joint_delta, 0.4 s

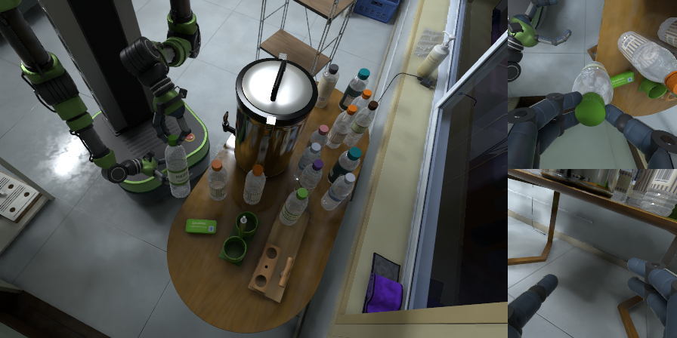R joints 2 -12 51 77 -72 -57, 329 -27 363, 69 70 -20, 72 -60 35, 76, tips 0 -47 146, 12 46 147, -12 46 147. L joints -51 -4 131 -42 -92 -114, 401 -39 701, 28 -23 -93, 90 41 16, 21, tips 0 19 144, 12 -19 146, -12 -18 146. Torso joints 354. Base. Camera 882 -218 1435, -31 36 -88, 64 76 9

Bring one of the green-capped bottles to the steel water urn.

R501501499500499499501t500500500i500500500m500500500 L500500500500500500485t500477490i500522491m500520492 B493487522
